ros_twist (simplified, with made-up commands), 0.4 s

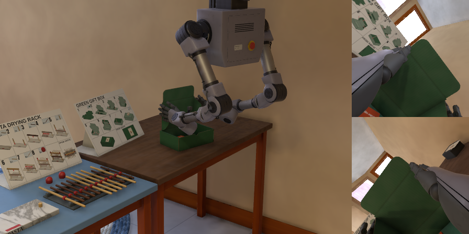R 334 -48 1000, 55 83 4, 83 -55 8, 31, tips 56 104 75, 30 145 95, 5 156 100, -20 146 96, -45 124 82. L 333 42 1001, 57 -82 3, -82 -57 -8, 32, tips 55 -104 74, 31 -146 93, 5 -155 100, -20 -146 95, -45 -125 82. Base. Camera -1650 1648 1707, 75 -60 -28, -62 -78 0

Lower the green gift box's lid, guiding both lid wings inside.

right_twist: {linear: {x: -0.051, y: -0.003, z: -0.042}, angular: {x: -0.03, y: -0.24, z: -0.02}}
right_gripper: {position: 0.028}
right_thumb: {thumb_x: 0.000, thumb_y: 0.000, thumb_z: 0.000}
right_index: {index_x: 0.001, index_y: -0.001, index_z: 0.003}
right_middle: {middle_x: 0.000, middle_y: 0.002, middle_z: -0.002}
right_ring: {ring_x: 0.000, ring_y: -0.003, ring_z: 0.002}
right_little: {little_x: 0.000, little_y: -0.002, little_z: 0.002}
left_twist: {linear: {x: -0.052, y: 0.002, z: -0.042}, angular: {x: 0.02, y: -0.26, z: 0.01}}
left_gripper: {position: 0.027}
left_thumb: {thumb_x: 0.000, thumb_y: 0.000, thumb_z: 0.000}
left_index: {index_x: 0.000, index_y: 0.007, index_z: 0.007}
left_middle: {middle_x: 0.000, middle_y: 0.002, middle_z: 0.002}
left_ring: {ring_x: 0.000, ring_y: 0.001, ring_z: 0.003}
left_little: {little_x: 0.000, little_y: 0.003, little_z: 0.003}
cmd_vel: {linear: {x: 0.000, y: 0.000}, angular: {z: 0.000}}
